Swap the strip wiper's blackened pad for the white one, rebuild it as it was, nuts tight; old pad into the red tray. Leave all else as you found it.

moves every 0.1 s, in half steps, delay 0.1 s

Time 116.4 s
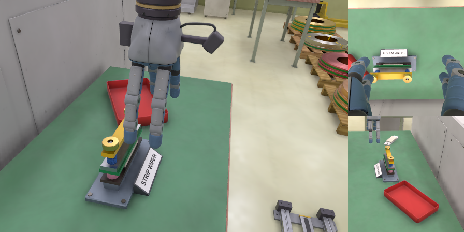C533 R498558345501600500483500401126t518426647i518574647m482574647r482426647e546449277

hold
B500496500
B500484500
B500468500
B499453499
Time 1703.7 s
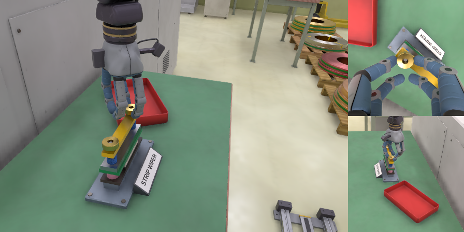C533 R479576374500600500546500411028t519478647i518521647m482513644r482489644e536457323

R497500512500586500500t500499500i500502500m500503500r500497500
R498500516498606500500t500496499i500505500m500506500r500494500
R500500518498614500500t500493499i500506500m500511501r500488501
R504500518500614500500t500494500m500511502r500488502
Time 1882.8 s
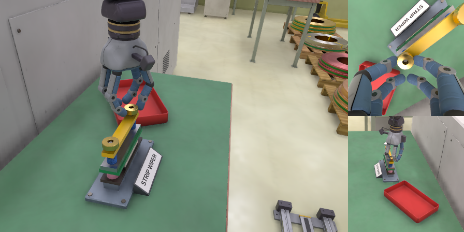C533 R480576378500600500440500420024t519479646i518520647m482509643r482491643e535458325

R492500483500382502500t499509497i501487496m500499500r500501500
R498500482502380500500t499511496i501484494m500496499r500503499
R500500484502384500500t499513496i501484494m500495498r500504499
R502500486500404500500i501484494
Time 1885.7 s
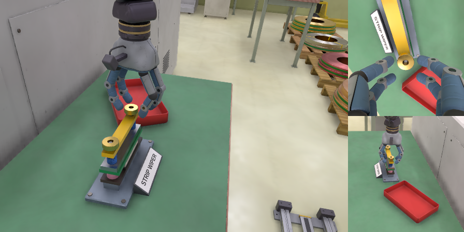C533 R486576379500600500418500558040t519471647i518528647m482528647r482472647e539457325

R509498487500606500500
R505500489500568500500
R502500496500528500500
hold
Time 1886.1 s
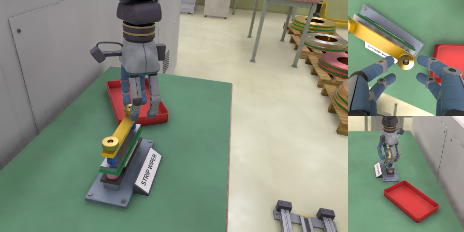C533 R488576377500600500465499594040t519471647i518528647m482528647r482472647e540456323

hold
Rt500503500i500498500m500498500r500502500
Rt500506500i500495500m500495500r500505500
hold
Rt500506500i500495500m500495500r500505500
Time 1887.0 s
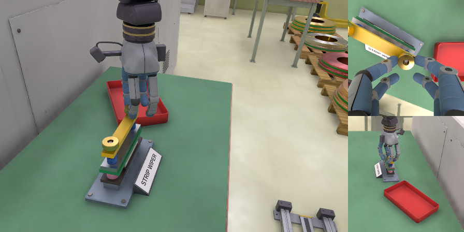C533 R487576377500600500466500594026t519479647i518522647m482520647r482480647e540456323

Rt500510496i500486495m500489496r500511496
Rt500511496i500485495m500489496r500511496
Rt500512496i500484494m500491497r500509497
R500500502500492500500t499513496i500483494m500494498r500506498
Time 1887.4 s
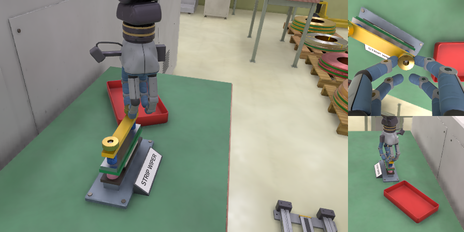C533 R487576377500600500466500594024t519480646i518521646m482509643r482491643e540456323

R500500504500478500500
R499500506500458500500t499512496m500498500r500502500
R495500509500438500500t500510497i500486496m500501501r500499501
R491500511500414500500t500509497i500488496m500503501r500497501
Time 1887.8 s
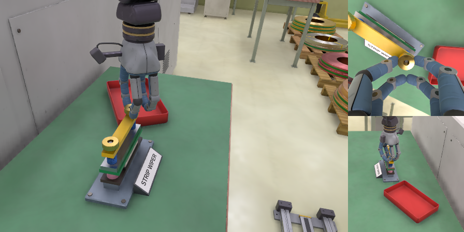C533 R487576378500600500447500585024t519481647i518521646m482507642r482493642e539456324

R487500512500396500500t500507498i500491498m500505502r500495502
R485498508502384500500t499506498i500493498m500506502r500494502
R485498508502382502500t499505498i500494498m500506502r500495502
R482500504502382502500r500496501
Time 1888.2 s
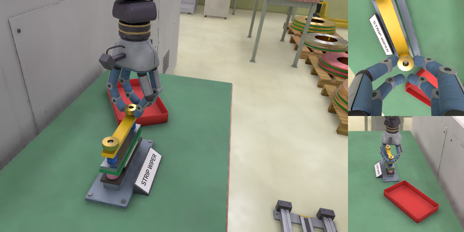C533 R485576379500600500408500538024t520480647i518520647m482511644r482489644e538457325

R482500502502382500500t499506498i500493498m500501500r500499500
R481500496502382500500t499510497i500489497m500496499r500504499
R483500492500382500500t499512496i500487496m500493497r500507497
R485500490500382500500m500494498r500506498
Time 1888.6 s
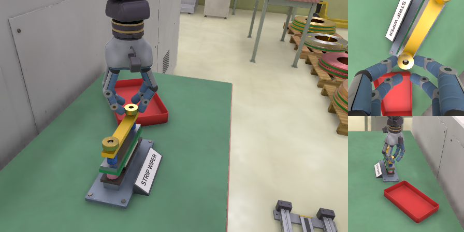C533 R482576380500600500409500458025t519480647i518521646m482514645r482486645e536458326

R488500485500382500500
R492498483502382502500t499509497i500490497m500501501r500499501
R492498483502384502500m500502501r500498501
R498500482500384500500t499507498i500493498m500505502r500495502
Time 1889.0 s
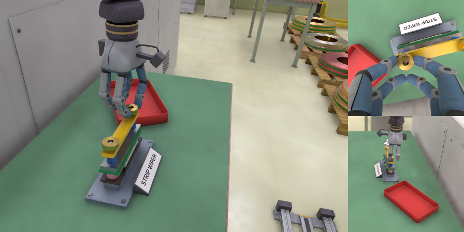C533 R479576377500600500478500402024t519480647i518520647m482509643r482491643e535458324

R498500482500386500500
R502500484500404500500
R505500487500428500500t500506498i500495499m500503501r500496501
R505500493500460500500t500507498i500494498r500498500
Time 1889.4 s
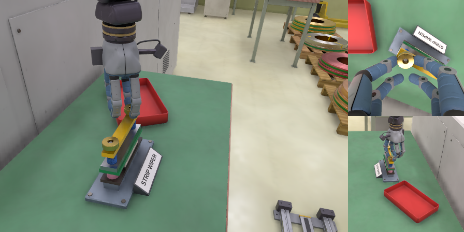C533 R479576374500600500548500412025t518479647i518520647m482513645r482487645e536457322

Rt500508498i500493498m500500499r500500499
Rt500510497i500490497m500497499r500504499
R500500500t500511496i500489496m500494498r500506498
Rt500509497i500491497m500496499r500504499
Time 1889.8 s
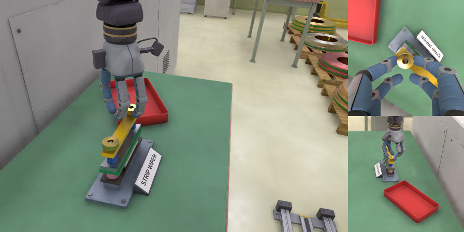C533 R480576373500600500558500419024t519479647i518520646m482513644r482488644e536457322

R500500500500506500500t500503499i500497499m500501500r500499500
R500500502500514500500t500499500i500501500m500504501r500496501
R498500504500530500500m500505501r500495501
R497500506500546500500t500499500i500501500r500496501
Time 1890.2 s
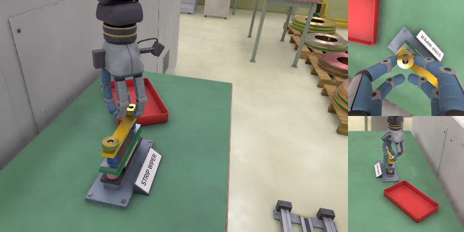C533 R479576373500600500553500415027t519478647i518521647m482512644r482488644e536457322

R497500510500574500500t500499500i500501500m500503500r500497500
R498500514498600500500t500497500i500503500m500504500r500496500
R500500518498614500500t500494499i500507500m500509501r500491501
R502500518500616500500m500511502r500489502
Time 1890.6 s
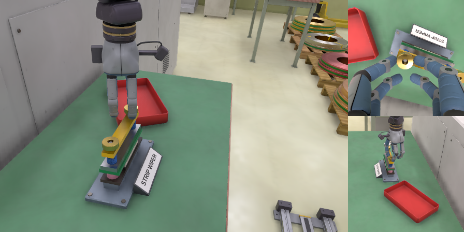C533 R479576376500600500499500400031t519476647i518523647m482516644r482484644e535458324

R506500515500616500500i500504500r500490502
R510500515498616500500t499500500m500506501
R512500513498616500500
R513502511498616500500
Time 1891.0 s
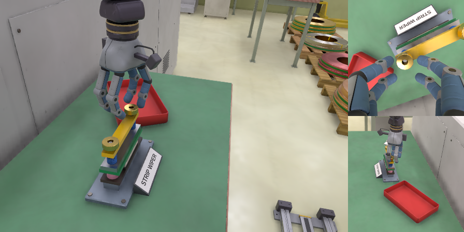C533 R480576379500600500427500432040t519471647i518528647m482526646r482473646e536458326

R517500506500616498500
R519500504500616498500m500501501
R518500500500614500500
R516502496498616500500r500499500
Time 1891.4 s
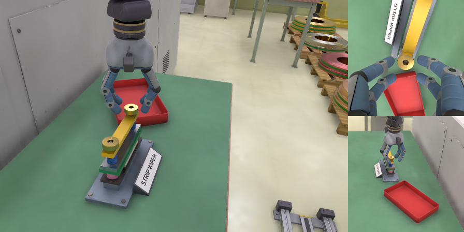C533 R484576380500600500400500506040t518472647i518528647m482528647r482473646e538457325

R515500492498616500500
R515500490500616500500
R513498488500616500500
R508500485498616500500
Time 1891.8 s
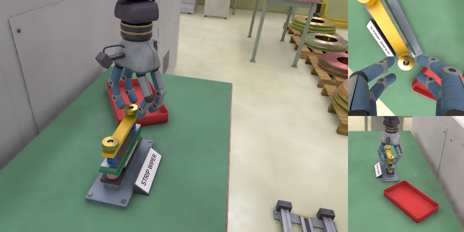C533 R487576379500600501436499577040t518472647i518528647m482528647r482472646e540456324

R504502483498616500500
R502500482500616500500
R498500482500616498500
R496500482498616500500
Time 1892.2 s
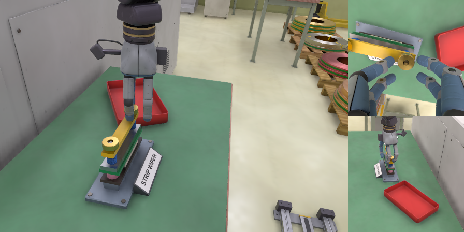C533 R488576375500600500512500599040t518472647i518528647m482528647r482472646e540455322

R492502485498616500500
R490500487498616500500
R485500490500616500500
R485500492500616500500
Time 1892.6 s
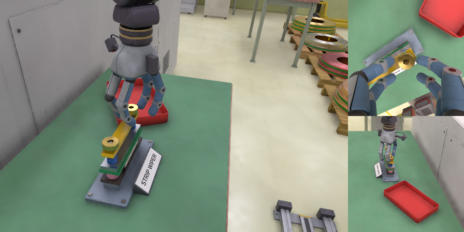C533 R486576372500600500580500560040t518472647i518528647m482528647r482472646e539455321

R483500494498616500500
R484500498498616500500
R482500502498616500500
R484500504500608498500
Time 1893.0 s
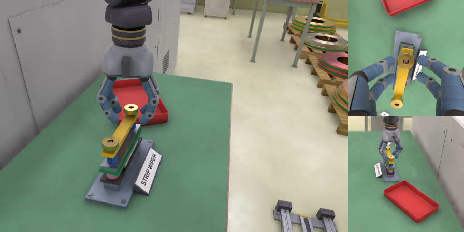C533 R483576371500600500599500483040t518472647i518528647m482528647r482472646e538456321

R491500505500570498500
R496500502500530500500
hold
hold
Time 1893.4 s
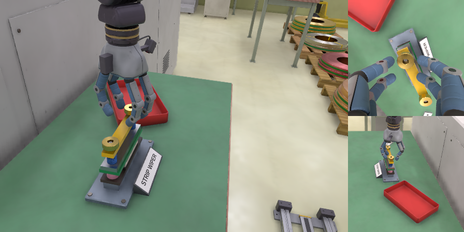C533 R481576372500600500583500444040t518472647i518528647m482528647r482472646e537456322

R500500500t500502500i500498500m500497500r500501501
Rt500505500i500495500m500494500r500504501
Rt500505500r500508501
Rt500505500i500495500m500494500r500506500
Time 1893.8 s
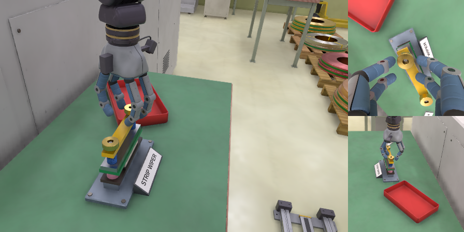C533 R481576372500600500583500444034t518475647i518525647m482525647r482474647e537456321

Rt500505500i500495500m500494500r500506500
Rt500505500i500495500r500504500
Rt500503499i500495499m500495498r500506498
Rt500507497i500489496m500490496r500511496
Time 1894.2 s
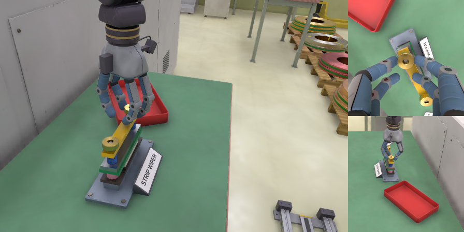C533 R481576372500600500583500444026t518479647i518521647m482518647r482481647e537456322

R500500500500498500500t500511496i500484494m500486494r500515494
R502500498500490500500t500511496
R504500498500478500500
R506500497500458500500t500513496i500483495m500495499r500505499
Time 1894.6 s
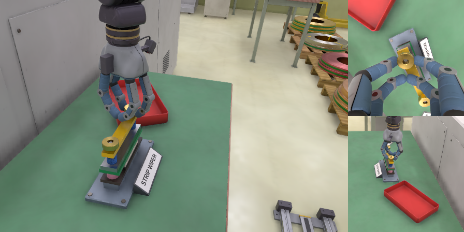C533 R481576372500600500587500451024t518480646i518520646m482507642r482493642e537456321

R508500497500438500500t500512496i500485495m500497499r500504499
R512498497500414500500t500511496r500503499
R516498498502396500500t500509497i500487496m500500501r500501500
R519500504502384500500t499507498i500490497m500502501r500498501
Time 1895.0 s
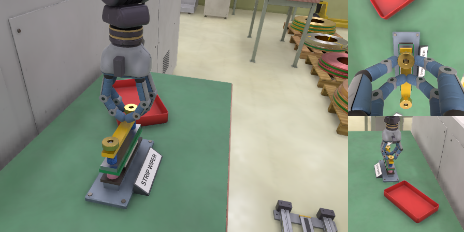C533 R483576371500600500600500504024t519481646i518521647m482507643r482494643e538455321

R517500508502380500500t499505499i500491498m500504502r500496502
R515500508500380500500t499504499i500493498m500505502r500495502
R515500510500382500500i500494499m500505502r500495502
R510500515500382502500t500503499i501495498m500505501r500495501
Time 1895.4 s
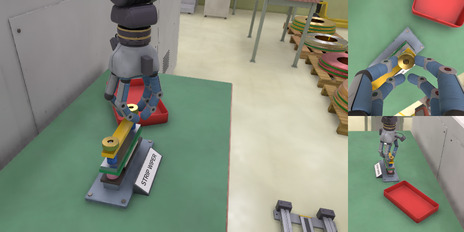C533 R487576373500600500565500576026t518480647i518521647m482512645r482489645e540455321

R506500515500380500500t500503499i501496499r500496501
R504500518502380500500
R500500518502382500500t500504499i501492498m500498500r500501500
R498498518500382500500t500507498i501487496m500494498r500506498
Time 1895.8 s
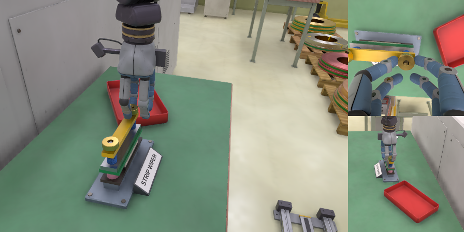C533 R488576376500600500488500599026t519480647i518522647m482515645r482486646e540455323

R494500517500382500500t500509497i501486495m500492497r500508497
R492500515500382500500i501487496m500495498r500506498
R489500513502380500500t499507498i501491497m500499500r500501500
R483500508502380502500t499505499i501493498m500504502r500496502
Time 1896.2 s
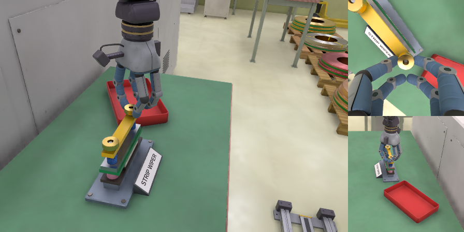C533 R486576379500600500419500558024t519480647i518521647m482508643r482492643e539457325

R483498506502380502500t499504499i501494498m500505502r500495502
R482500502500382500500t499504499i501495499m500505502r500495502
R482500500500382500500t499504499i501496499m500504501r500496501
R482500498502382500500t499503499i501497500m500503501
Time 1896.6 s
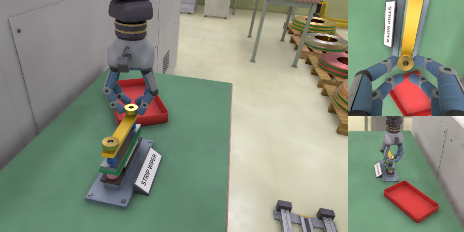C533 R482576380500600500402500480025t519479647i518520647m482513645r482487646e537458326

R483500492502382500500i501498499m500503500r500497500
R484500488502380500500i501497499
R488500485500382500500t500504499i501496499m500500499r500500499
R492498485500382502500t500507498i501492498m500496499r500504499
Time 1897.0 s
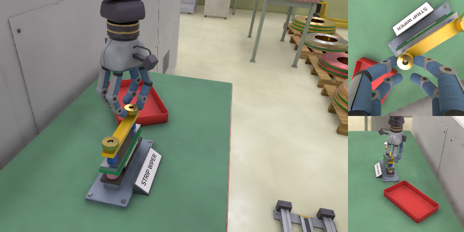C533 R480576378500600500449500414026t518478647i518521647m482516645r482485646e535458325

R494500483500382502500t500511496i501488496m500491497r500509497
R500500482502382500500t500512495i501486495m500489496r500511496
R502500482502386500500t500511496i501487495m500493497r500507497
R504500483500404500500t500509497i501489497m500499500r500501500
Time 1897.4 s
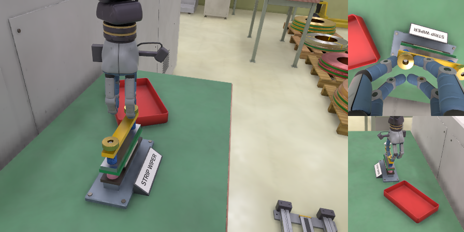C533 R479576375500600501528501404024t519480647i518520646m482507642r482493643e536457323

R503500490500428500500t499508498i501491497m500502501r500498501
R499500494500460500500t499507498i502492498
R500500496i502493498m500503501r500497501
Rt499506498i502494498m500503501r500497501
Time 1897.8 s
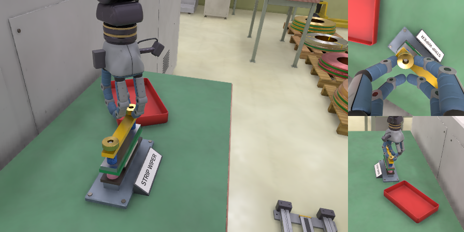C533 R480576373500600500558500418025t519479647i518520647m482509643r482492643e536457322

R500500500500500500500t499505498i502495498m500504501r500496501
Rt499504499i502496499m500502501r500498501
R500500500500506500500t500501500i501498500m500499500r500501500
R498500500500514500500t501500500i500500501
R498500502500528500500t501499500i500501500m500499499r500501499
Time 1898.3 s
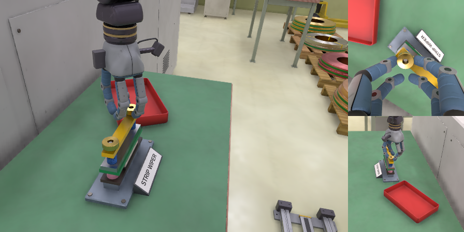C533 R479576373500600500554500416027t519478647i518521647m482511644r482490644e536457322

R497500506500546500500
R497500512498574500500t500499500i500501500m500502500r500498500
R498500516498598500500t500498499i500503499m500504500r500496500
R500500516498612500500t499494499i500506499m500511501r500489501
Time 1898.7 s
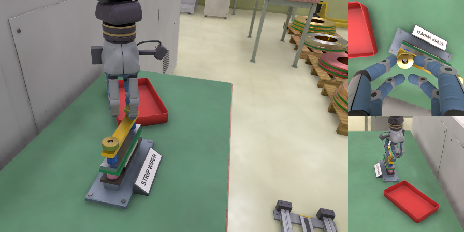C533 R479576375500600500510500400030t519477647i518522647m482512644r482489644e535458324

R502500516500614500500i500507500m500514502r500486502
R506500517500614500500t499497500i500504500m500512502r500487502
R510500515500614498500m500508502r500491502
R514500513498616500500m500505501
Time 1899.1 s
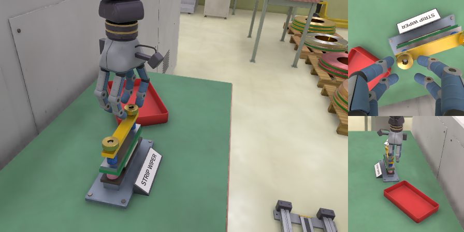C533 R480576378500600500443500418040t518472646i518528646m482524645r482476646e535458325

R515502510498616500500
R517500508498616500500
R516502502498614498500r500499500
R516500500500614500500
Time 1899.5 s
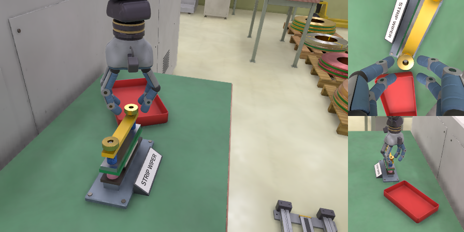C533 R483576380500600500400500494040t518472647i518528646m482528646r482473647e537458326

R516500498500614500500
R515498494500616500500
R515500490498616500500
R513500486498614500500
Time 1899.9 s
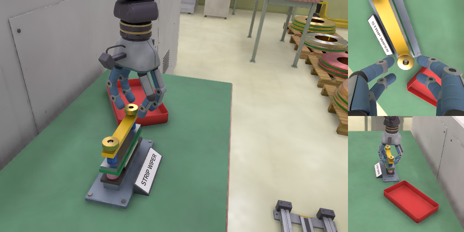C533 R486576379500600500427500568040t518472647i518528646m482528646r482472647e539456325

R509500487498608500500
R505500489500570498500
R502500496500528498500
R500500500500504500500
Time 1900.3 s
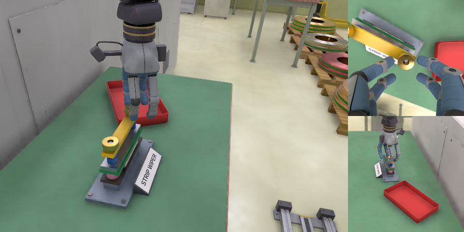C533 R488576377500600500469500595040t518472647i518528646m482528646r482472647e540456323

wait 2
Rt500502500i500499500m500499500r500502500
Rt500505500i500496500m500496500r500505500
Rm500492500
Rt500505500i500496500m500496500r500505500
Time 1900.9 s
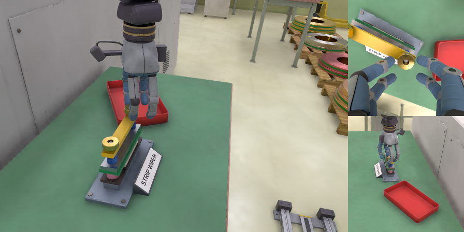C533 R488576377500600500469500595035t518475647i518526646m482526646r482475647e540456323

Rt500505500i500496500m500496500r500505500
Rt500505500i500496500m500496500r500505500
Rt500501500i500496500
Rt500503499i500497499m500498499r500503499
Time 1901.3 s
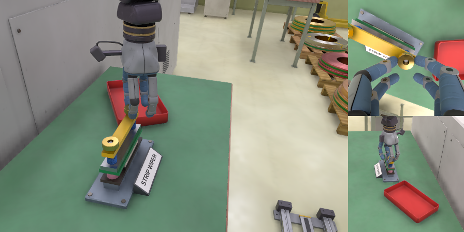C533 R488576377500600500469500595027t518479647i518522647m482520646r482480647e540456323

Rt500507497i500491497m500493497r500508497
Rt500512496i500485495m500488496r500513495
Rt500512496i500484495m500487496r500513495
R500500502500490500500t500512496i500483494r500510496
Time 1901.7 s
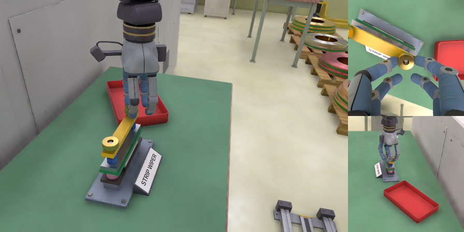C533 R487576377500600500469500595025t518480646i518521646m482512643r482490643e540456323

R498500502500478500500t500512496r500505498
R497500506500460500500
R495500509500440500500i500484495m500498499r500501500
R493500511502414500500t500511496i500485495m500499499
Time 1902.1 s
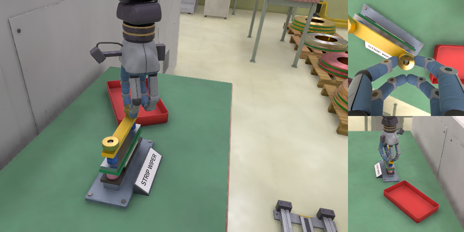C533 R487576378500600500451500587024t519480646i518520646m482507642r482494641e539456324

R489500511502392500500t500509497i500489497m500502501r500498501
R485500510500382500500m500501501r500499501
R483500508500380500500i500488496
R483498506502382502500
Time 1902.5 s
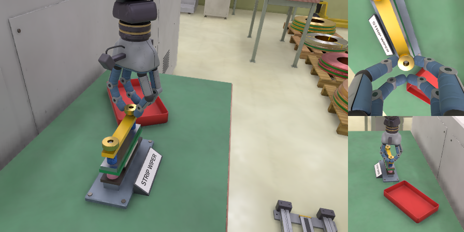C533 R485576380500600500405500532024t519480646i518521646m482509643r482493643e538458326

R482498500502380502500
R482500498502380502500t499508497i501491497m500502500r500498500
R481500494502380500500t499508498i501492498m500503501r500498501
R485500490502382500500t499507498i501492498r500497501
